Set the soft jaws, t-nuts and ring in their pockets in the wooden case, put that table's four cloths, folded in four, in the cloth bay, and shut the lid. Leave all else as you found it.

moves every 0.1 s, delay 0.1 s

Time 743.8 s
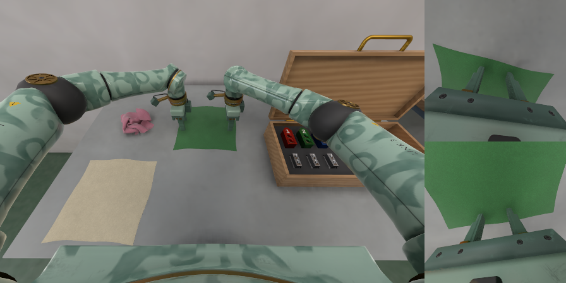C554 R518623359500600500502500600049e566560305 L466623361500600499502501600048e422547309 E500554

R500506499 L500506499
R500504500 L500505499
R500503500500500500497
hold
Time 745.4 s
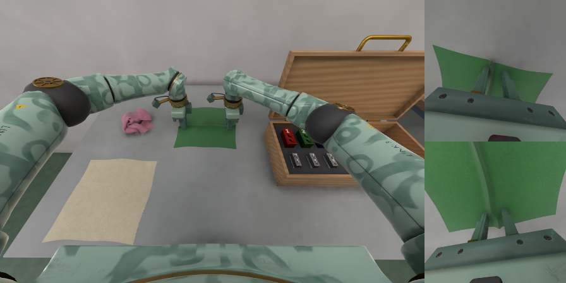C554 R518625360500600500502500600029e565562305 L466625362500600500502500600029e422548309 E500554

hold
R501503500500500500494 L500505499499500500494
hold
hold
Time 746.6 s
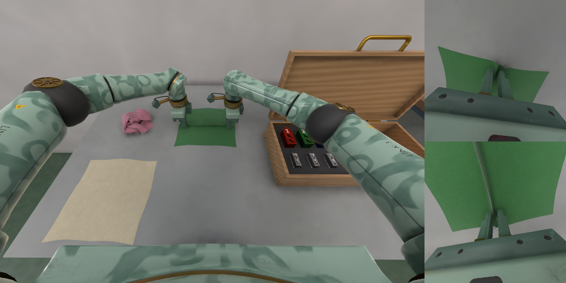C554 R518625360499600500502500600012e565562305 L466625362500600500502500600012e422548309 E500554

hold
R500503500500500500494 L499505499500500500494
R500503500500500500494 L499505499500500500494
hold
L499505500499500500500
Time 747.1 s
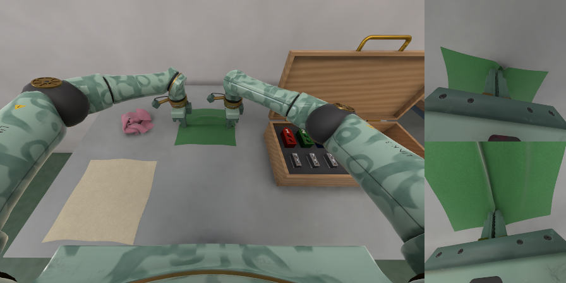C554 R518625360499600500501500600003e565562305 L466625362500600501502499600004e422548309 E500554

hold
hold
L499505499500500500495
hold
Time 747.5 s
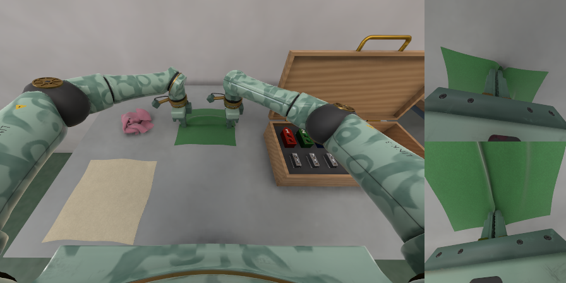C554 R518625360499600501501499600003e565562305 L466625362500600500502500600004e422549309 E500554

hold
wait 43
R501497500 L499499499
R501490500 L499493499
R501483500500501500495 L499485500
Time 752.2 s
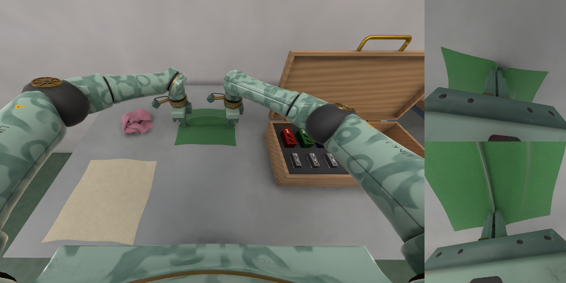C554 R518624360500600500501500600002e566561305 L466624361500600500502500600002e421548309 E500554

R500478499 L500478499
R500475499500500500500 L500474499
R500473499 L500473499
R500472500 L500471500
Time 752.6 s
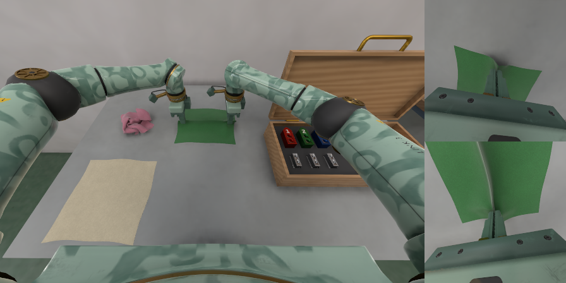C554 R518615360499600501502499600002e568556306 L466615362500600500501500600002e420542309 E500554

R500471499 L499471499
R500471498 L499471499
R500472498 L500472498
R501474497 L500473497
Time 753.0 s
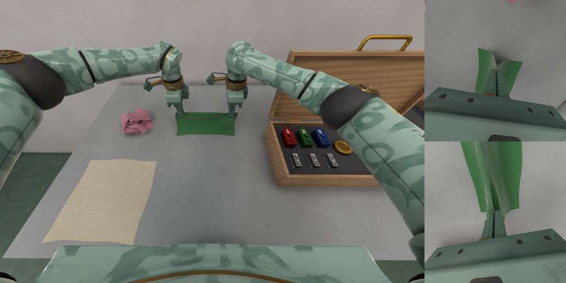C554 R518603360499600501502499600002e569550307 L466603361500600500502500600002e418534308 E500554

R500478495 L500477495
R500484492 L500484492
R500490489 L500490489
R501497486 L500498485
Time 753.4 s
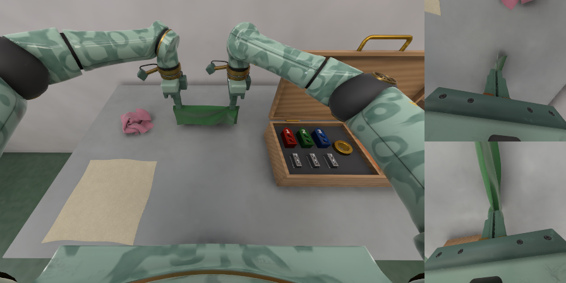C554 R518595357499600501502499600002e572545307 L466595359500600500502500600002e416530307 E500554

R500502482 L500503481
R500506479 L500506479
R500508477 L500507477
R500508477 L499507477
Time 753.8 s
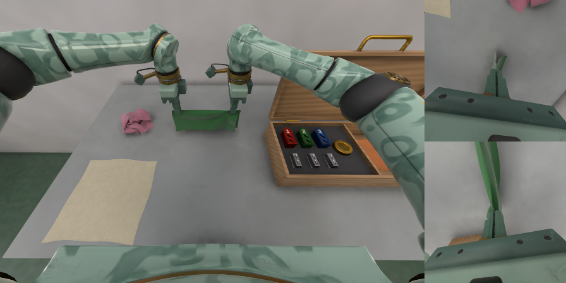C554 R518596350499600501502499600002e577547306 L466596351500600500501500600002e410530305 E500554

R500507476 L500507476
R500507475 L500507475
R501507475 L500507475
R500508476 L500507476
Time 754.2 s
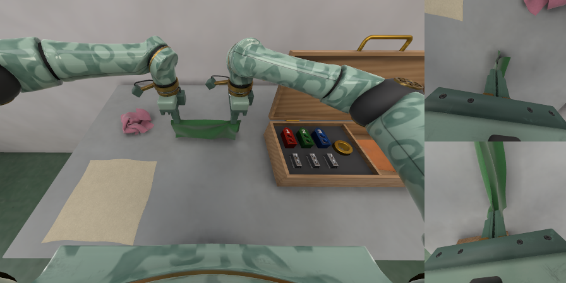C554 R518599340499600501502499600002e582548304 L466599341500600500501500600002e405531303 E500554

R500508476 L499508476
R500509477501500500500 L500509476501500500500
R501510477502500500500 L500510477502500500500
R500512478503500500500 L500512477504500500500
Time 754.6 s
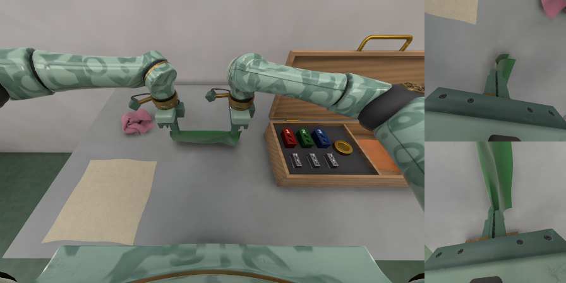C554 R518603330499600502502498600002e586550302 L466603331501600502502498600002e401533302 E500554

R500514478504500500500 L499514478505500500500
R500515478505500500500 L500514478505500500500
R500515478505500500500 L500514478505500500500
R500515480505500500500 L500515479505500500500
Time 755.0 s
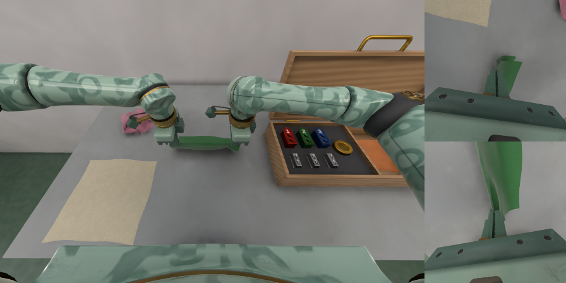C554 R518608322499600508502492600002e589553301 L466608324501600508501492600002e398536300 E500554

R500514481506500499500 L500515480505500500500
R500515481506500499500 L500515481505500500500
R500515482506500500500 L499515481506500500500
R500514483505500500500 L500514483506500500500
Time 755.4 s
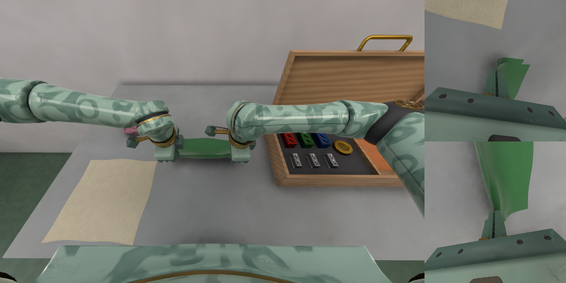C554 R517615314500598517502483598002e590558299 L465615314501599516501484599002e396541299 E500554

R500513484505500500500 L500513484505500500500
R501511486504500500500 L500511486504500500500
R501509487503500500500 L500509487504500500500
R500506489503500500500 L500506490
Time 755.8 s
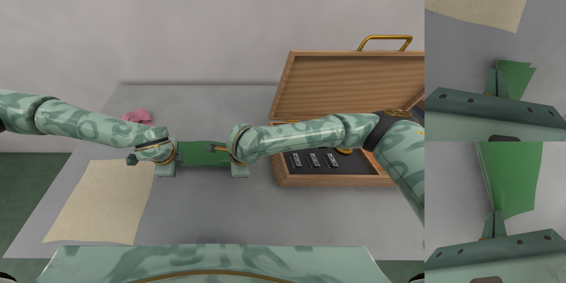C554 R518620307500597524502476597002e590562298 L465620308501597523501477597002e397544299 E500554

R500505492 L499505491501500501500
R500503496
L500501498
hold
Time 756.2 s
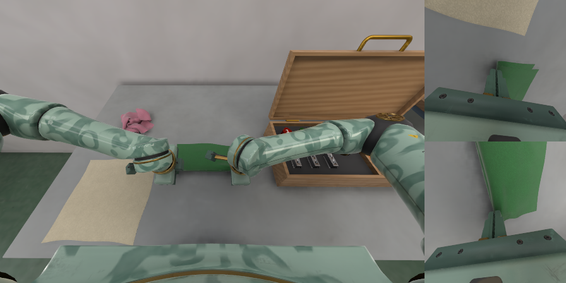C554 R517622305500597526502474597002e589563298 L465622305500597525501475597002e397545300 E500554

hold
R500494500499500500500 L500495500
R500489501498500500500 L500489501498500500500
R501486501496500500500 L500485502496500500500
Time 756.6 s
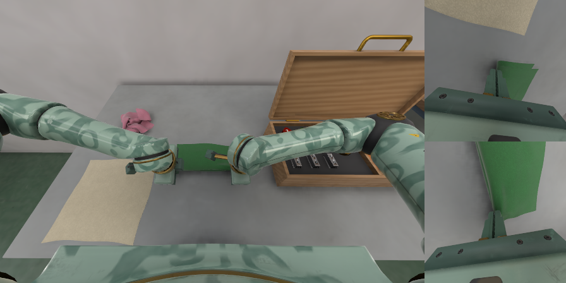C554 R517620305500597525502475597002e589561298 L465620305500597524501476597002e397544300 E500554

R501484502495500499500 L500483503495500500500
R500480502494500499500 L500480503494500500500
R500478502493500499500 L499478502494500500500
R501477502493500500500 L499477502494500500500
